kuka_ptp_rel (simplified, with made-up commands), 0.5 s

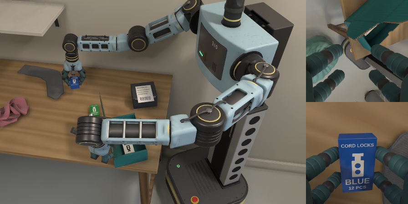R joints 56 15 6 37 4 -87 -9, 629 -394 90, 12 -1 -99, 99 -11 12, 36, tips 19 -26 131, 19 27 131, -19 26 131, -19 -26 131. L joints 93 30 -92 51 -61 95 -109, 574 187 262, -21 -39 -90, -60 -68 43, 32, tips 19 24 132, 19 -24 131, -19 -24 131, -19 24 131. Torso joints 751. Base. Camera 619 764 1031, -23 -66 -71, -94 34 0

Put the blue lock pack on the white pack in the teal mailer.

R: PTP_REL {A1 0.01, A2 0.12, A3 -0.44, A4 -1.89, A5 0.42, A6 1.85, A7 0.02}
R: GRIP(21.4)
L: PTP_REL {A1 -0.68, A2 0.03, A3 -0.85, A4 0.18, A5 0.28, A6 -1.20, A7 -0.47}
L: GRIP(32.0)
SET_torso({t1 27.8})
